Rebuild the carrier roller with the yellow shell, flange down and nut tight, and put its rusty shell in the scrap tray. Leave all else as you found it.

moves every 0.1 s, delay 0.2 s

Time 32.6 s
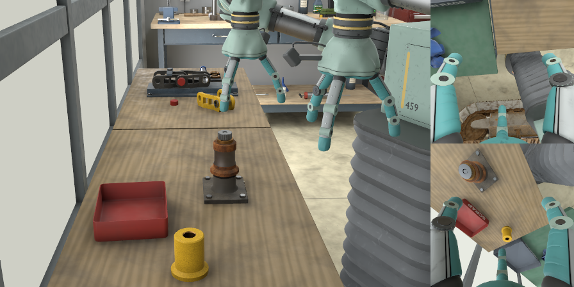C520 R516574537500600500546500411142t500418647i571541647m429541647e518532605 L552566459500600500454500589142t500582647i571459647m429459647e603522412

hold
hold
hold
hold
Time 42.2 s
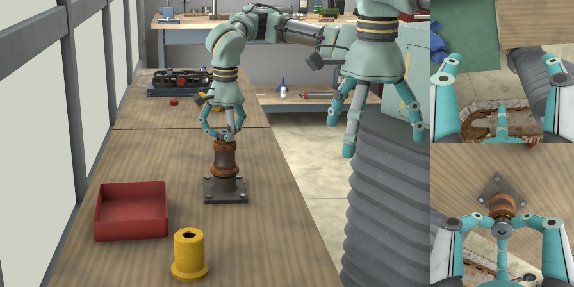C520 R507609569500600500466500594030t500477632i520512632m480511632e532546635 L559566452500600500454500589142t500582647i571459647m429459647e611522407

R501498500500422500500t500517489i476484479m525487480
R501498500500421500500e499491497
R502498500500425501500
R502498500500445501500
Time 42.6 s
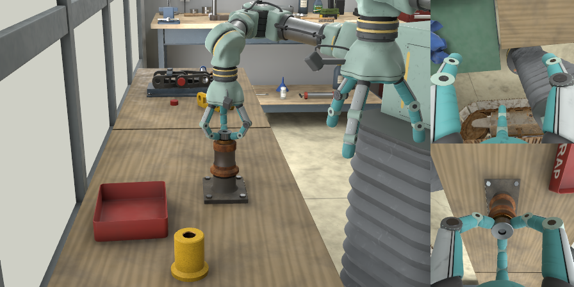C520 R507609569500600500407500537030t500477632i520512632m480511632e532544635 L559566452500600500454500589142t500582647i571459647m429459647e611522407

hold
R502498500500487500500t500516490i478485481m523488482
Rt500512493i482487486m519490487
Rm518491487
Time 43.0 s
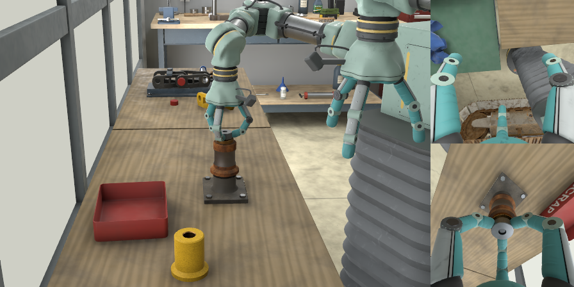C520 R507609569500600500402500480030t500477632i520512632m481511632e532542635 L559566452500600500454500589142t500582647i571459647m429459647e611522407

hold
Rt500513492i481487485m520490486
R502498500500501500500t500507497i489493494m511494494
R502498500500503500500t500500501i499500500m501500500
R502498500500517500500t500498500i501501500m499501500
R502498500501540500500t500497500i502501500m498501500
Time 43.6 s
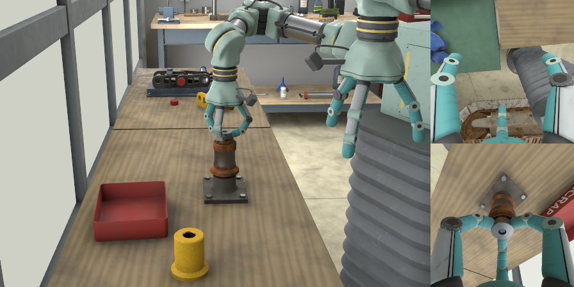C520 R507609569500600500402500479030t500477632i520512632m481511632e532542635 L559566452500600500454500589142t500582647i571459647m429459647e611522407

R502499499501562500500t500496499i502501499m497501499
R501499499501575501500i502501500
R501499499500579501500i502501500e498506499
R501499500500581501500m498501500
